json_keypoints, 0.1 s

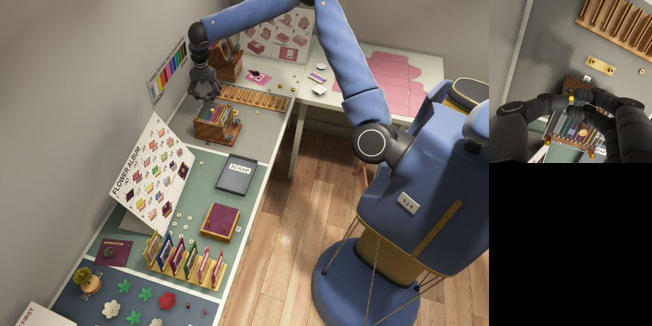R 155 -985 138, -2 3 -100, -72 70 3, 0, tips 0 -14 159, 15 14 161, -15 4 158. Base. Camera 927 -34 1204, -46 -42 -78, -68 73 1
{"arm": {"points": [157.6, -987.5, 257.8, 161.9, -991.5, 137.5, 147.6, -977.5, 138.2], "thumb": [0.0, -13.7, 158.6], "index": [15.2, 13.9, 160.6], "middle": [-15.2, 3.7, 157.6]}, "base": [0.0, 0.0, 0.000]}

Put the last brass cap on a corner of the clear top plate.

{"arm": {"points": [158.4, -987.9, 253.3, 162.7, -991.9, 133.1, 148.4, -977.9, 133.7], "thumb": [0.0, -7.9, 155.4], "index": [15.2, 5.9, 156.6], "middle": [-15.2, 3.5, 157.6]}, "base": [0.1, 0.0, 0.000]}
